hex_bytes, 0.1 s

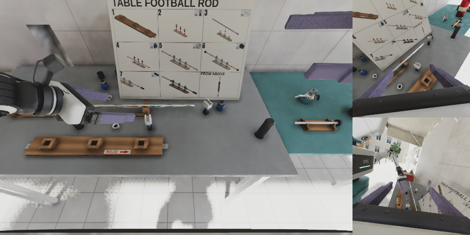R 223 131 266, -99 7 14, 13 -13 98, 128. L -190 361 327, 46 71 54, 77 -1 -64, 128. Base. Head 0 52. Camera 1352, 0 79 62, 100 0 0

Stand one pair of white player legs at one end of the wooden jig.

7B681F8267EA7DD819500800800800800800800000805800800800800
